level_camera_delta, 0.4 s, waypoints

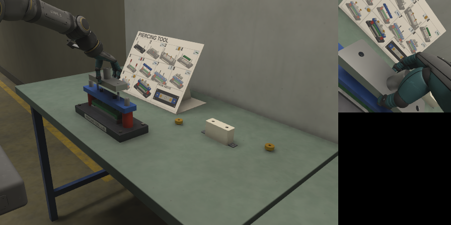R -211 332 1050, 0 100 -1, 75 0 66, 46, tips 12 8 105, 20 66 106, 5 66 106. Base. Camera 500, 1 40 92, 100 -2 0

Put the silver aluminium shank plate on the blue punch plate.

R498504503501500500485t501526495i499487498m500487496 B500500500
